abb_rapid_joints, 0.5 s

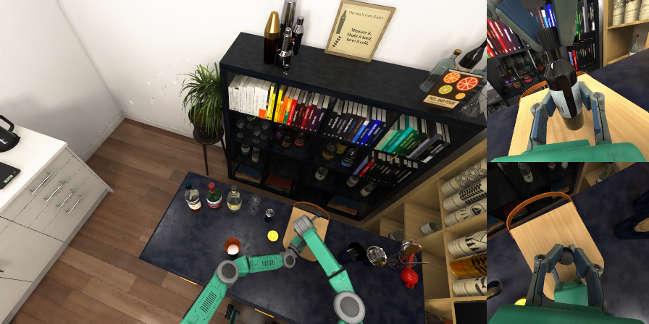R joints 97 0 75 46 75 84 91, 730 -127 154, 35 -35 -87, -70 -71 0, 20. L joints 71 -6 77 52 -27 39 116, 736 -130 71, 90 -42 -9, -42 -91 0, 29. Torso joints 472. Base. Camera 249 120 1370, 52 16 -84, 31 -95 2
T_ROB_R: MoveAbsJ [96.5,0.2,75.3,45.5,74.5,84.2,91.3], vmax, fine, tool0;
T_ROB_R: g_MoveTo 19.6;
T_ROB_L: MoveAbsJ [70.9,-5.7,77.1,51.9,-27.0,38.8,116.4], vmax, fine, tool0;
T_ROB_L: g_MoveTo 29.3;
Set_torso [471.7];
Set_base [0.0,0.0,0.0];

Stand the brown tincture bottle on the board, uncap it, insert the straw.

T_ROB_R: MoveAbsJ [97.9,12.0,76.5,63.5,73.7,70.9,70.3], vmax, fine, tool0;
T_ROB_R: g_MoveTo 0.1;
T_ROB_L: MoveAbsJ [70.9,-5.8,77.0,51.9,-27.1,38.8,116.4], vmax, fine, tool0;
T_ROB_L: g_MoveTo 0.1;
Set_base [0.1,0.1,0.0];
